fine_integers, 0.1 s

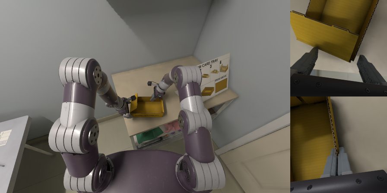R 546 -59 36, 2 41 -91, 100 0 2, 6. L 433 102 64, 30 -29 -91, -95 -19 -25, 94. Base. Camera 16 -1 737, 62 -1 -78, -1 -100 0
54625,-5894,3643,-19914,-20010,-4500,632,43326,10151,6437,23119,-19797,6701,9400,0,0,0

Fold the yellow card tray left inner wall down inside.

54548,-5805,3053,-19913,-20000,-4470,0,43136,9568,6861,23071,-19795,6487,9400,-9,9,4
